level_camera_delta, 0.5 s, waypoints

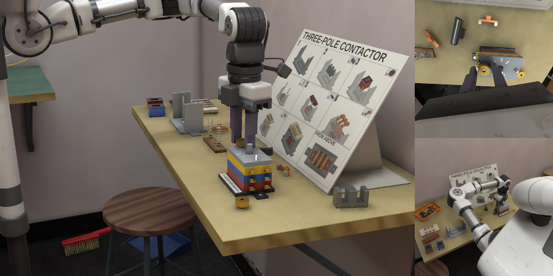R 71 343 994, 0 100 0, 56 0 -83, 32. Base. Camera 424, 0 32 95, 100 0 0

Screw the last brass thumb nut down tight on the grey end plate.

R499482493500501500500 B500500500
